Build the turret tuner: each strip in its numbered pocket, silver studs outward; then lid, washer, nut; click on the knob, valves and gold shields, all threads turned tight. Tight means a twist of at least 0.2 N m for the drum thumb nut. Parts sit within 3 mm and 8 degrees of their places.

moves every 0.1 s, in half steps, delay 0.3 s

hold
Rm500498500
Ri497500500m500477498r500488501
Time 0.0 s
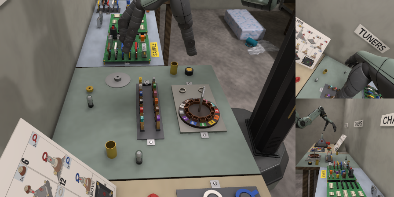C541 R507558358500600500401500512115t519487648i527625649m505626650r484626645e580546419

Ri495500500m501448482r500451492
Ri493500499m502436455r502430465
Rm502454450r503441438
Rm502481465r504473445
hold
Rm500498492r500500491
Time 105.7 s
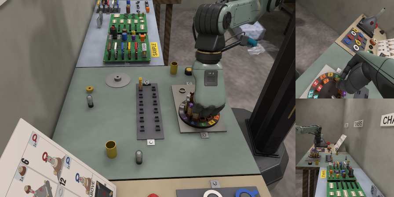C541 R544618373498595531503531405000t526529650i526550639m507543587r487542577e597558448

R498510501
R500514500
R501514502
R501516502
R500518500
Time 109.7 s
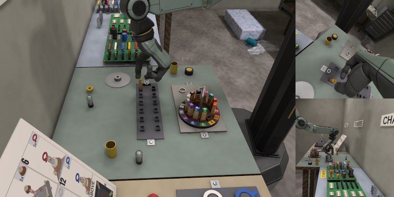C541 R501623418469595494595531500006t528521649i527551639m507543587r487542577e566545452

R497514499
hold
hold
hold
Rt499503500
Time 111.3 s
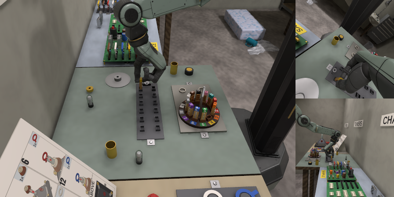C541 R499627420472596493596529504000t527530650i526551640m507543587r487542577e562541451

hold
R503478501499502503500
R506456499500502507500
R513452494501504513500
R518454491500506516500
R522456489499508517500
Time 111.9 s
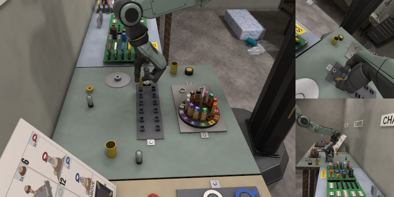C541 R499626420471596493596529503000t527528650i527550639m507543587r487542577e563543451

R523458488500508519500
R533454480501514521500
R546450468502520522500
R556448457503526524500
R568448443506534525500
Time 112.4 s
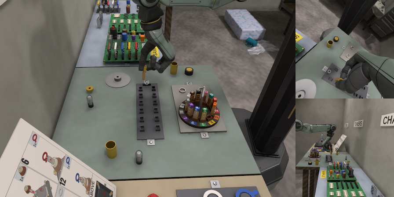C541 R505611417455589496589545497000t527528650i527550639m507543587r487542577e580554455

R579452429506540522500
R584462422507546515500
R581474418505550509500
R578486416501550502500
R577496419496550493500
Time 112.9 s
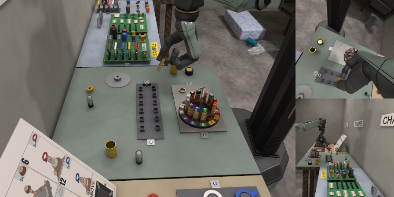C541 R522597403438577517573564474000t527528650i527550639m507543587r487542577e595558450

R571512424491548485500
R565528433483546480500
R552548450477540477500
R539564467471532475500
R522568487470520478500
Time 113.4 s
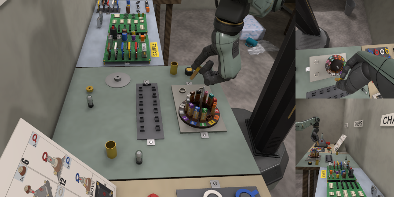C541 R542595383453578541557562446000t527528650i527550639m507543587r487542577e596555440

R508562498474510483500
R500548504481504488500
R498532504489502493500
R497520502
R498512501
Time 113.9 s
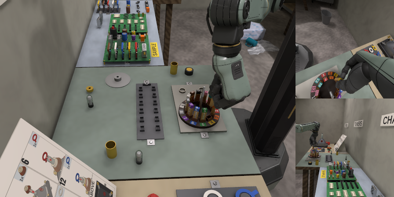C541 R553611375479593531549537421000t527528650i527550639m507543587r487542577e598557445

hold
hold
hold
R499502503495500503500
R499502503491500505500
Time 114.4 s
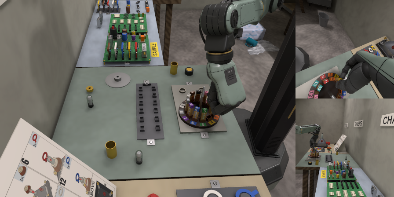C541 R552617375483595526549531419000t527528650i527550639m507543587r487542577e598558448

R501506502493500504500
R500510500496500505500
R500518500
R500522500
R500520500
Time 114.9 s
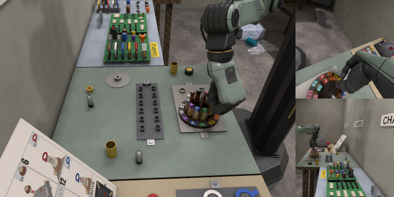C541 R552618375480596522548529417000t527528650i527550639m507543587r487542577e600560450

R500518500
R500514500
R500510500
R500506500
hold
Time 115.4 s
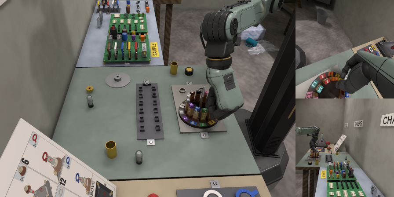C541 R552623375479595522548529417000t527528650i527550639m507543587r487542577e600560451

hold
hold
Rt505484499i499501500
Rt508476497
Rt511479497i499502501
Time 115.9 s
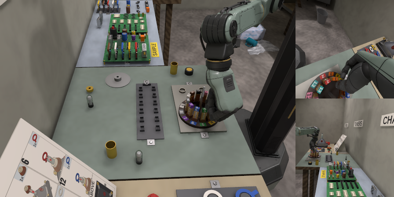C541 R552624375479595521548529417000t527528650i527550639m507543587r487542577e600560451

Rt500494499i500501501
Rt494509501
Rt493513501
Rt496511500i501499499
hold
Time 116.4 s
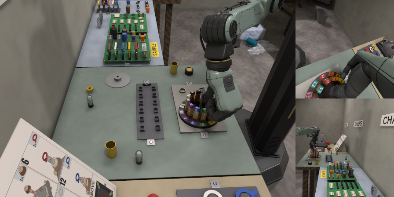C541 R552624375479595521548529417018t532510649i526551639m507543587r487542577e600560451

Rt499503500i500499500
hold
hold
hold
R500492500
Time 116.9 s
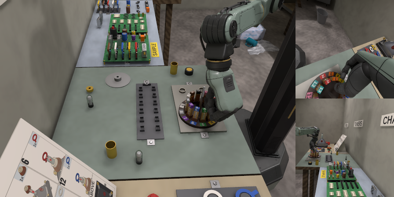C541 R552624375479595521548529417007t528521649i527550639m507543587r487542577e600560451

R502478499
R501448497
R501428497
R502448499
hold
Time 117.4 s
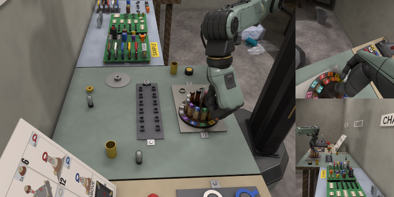C541 R552621375479595521548529417006t528521649i527550639m507543587r487542577e600560451

hold
hold
hold
R493476504499502498500t496496500i500509504m501505502r500504502
R482454513499504498500t493493496i495543506m501509503r500507503
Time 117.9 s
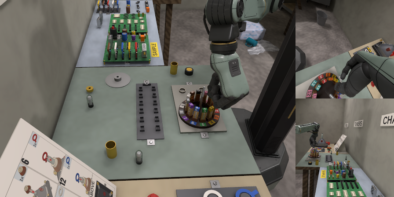C541 R552612374479595521548529417006t528521649i527550639m507543587r487542577e600560450

R455446534495508496500t493497488i494542497
R428452555494514494500t497504482i495526488
R409466569493518492500t500506484i499503487
R401484576490518492500t502507491i501498493m500501500
R399496577491520493500t501506497i501497498
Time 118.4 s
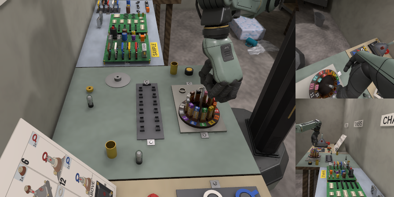C541 R546603380482596520545526414032t521518641i522588641m508551590r487548579e598559451

R400502574492520495500i500497499
R401508576490520495500t500504498i501494498m500500498r500500499
R401512576490520495500t500499500i500499500m500500499r499500500
R403514575491518496500t500501499i500497499r499500500
R403516575489518497500t500499501i500501501m500500501r500500501
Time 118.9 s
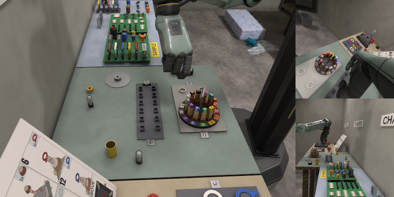C541 R516600402493599512528513405021t522528629i523584630m508553589r487549579e583556459

R403520575489520497500
R404520574492520498500
R411520570493518500500
R419520563491516501500
R432518553491514501500
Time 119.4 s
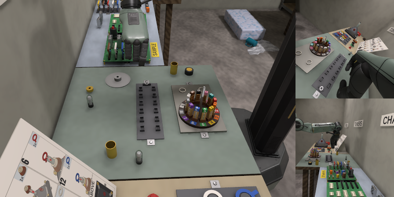C541 R492605421499600503512503401021t522528629i523584630m508553589r486548580e570550465

R446514542494512501500
R463510527497508502500
R479506515498504501500
R491502508
R497500502
